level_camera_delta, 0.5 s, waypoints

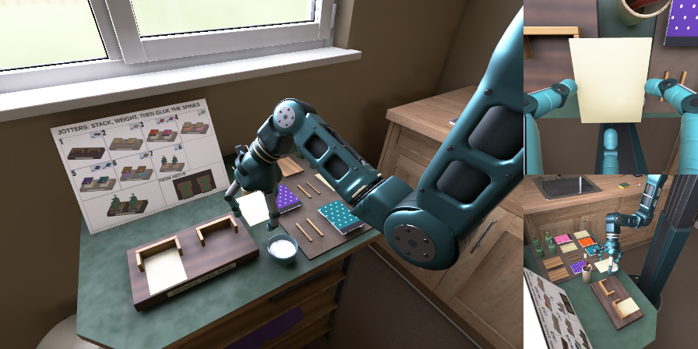R -14 427 441, 1 100 0, 100 -1 -4, 84, tips 0 -52 153, 46 26 153, -40 23 152. Base. Camera 551, -1 59 81, 100 2 0

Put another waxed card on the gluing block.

R426523466500500501485t500503500i496496500m500500500 B500500500
